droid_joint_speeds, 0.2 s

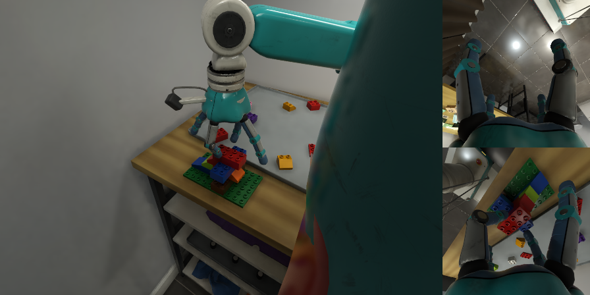R joints 1 51 -18 125 48 -101 131, 289 -359 102, -1 -1 -100, -4 -100 1, 41, tips 0 -27 122, 82 0 119, 0 28 123, -82 0 119. L joints -55 49 40 137 -113 93 -88, 99 518 185, 0 0 -100, 0 -100 0, 126, tips 0 73 123, 73 0 123, 0 -73 123, -73 0 123. Torso joints 591. Base. Head -58 40. Camera 120 -72 375, 41 -65 -64, -85 -53 0

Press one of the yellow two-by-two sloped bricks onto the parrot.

[-0.47, 0.50, 0.52, 0.41, 0.45, 0.09, 0.93, 0.64, 0.000, 0.000, 0.000, 0.027, 0.000, -0.025, 0.000, 0.000, 0.000, -0.025, 0.000, -0.019, -0.01, -0.01, 0.00, 0.00, 0.00, -0.01, -0.01, 0.00, 0.000, 0.000, 0.000, 0.000, 0.000, 0.000, 0.000, 0.000, 0.000, 0.000, 0.000, 0.000, 0.001, 0.000, 0.000, 0.00, 0.00, 0.00]
